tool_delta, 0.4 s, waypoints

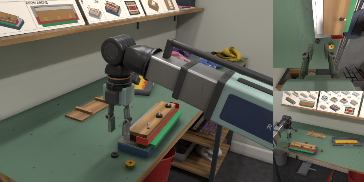R -39 380 686, 0 100 0, 90 0 -44, 34. Base. Camera 469, 1 36 93, 100 -3 0

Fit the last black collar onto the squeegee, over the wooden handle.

R485495571500499500500 B500500500
